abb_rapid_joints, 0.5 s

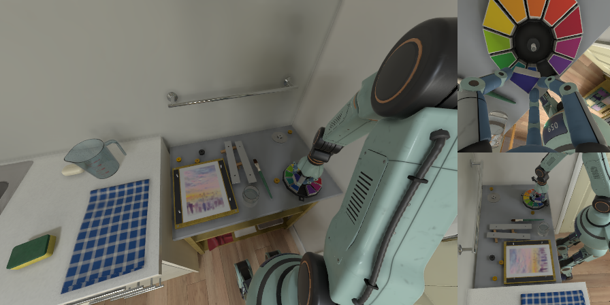R joints 33 20 126 8 29 137, 301 -206 76, -3 1 -100, -100 -7 3, 35, tips 0 -48 147, 11 8 147, -12 8 147. Torso joints 275. Base. Camera 47 191 700, 61 -16 -78, -25 -97 0
MoveAbsJ [32.5,20.1,126.0,8.1,29.4,136.6], vmax, fine, tool0;
g_MoveTo 34.8;
Set_thumb [0.0,-47.5,146.7];
Set_index [11.4,8.5,147.0];
Set_middle [-12.1,8.1,146.8];
Set_torso [275.3];
Set_base [0.0,0.0,0.0];

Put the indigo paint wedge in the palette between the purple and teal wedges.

MoveAbsJ [36.4,20.6,130.6,9.6,25.3,163.1], vmax, fine, tool0;
g_MoveTo 20.1;
Set_thumb [0.0,-38.8,145.6];
Set_index [10.2,3.7,146.1];
Set_middle [-10.5,2.8,145.0];
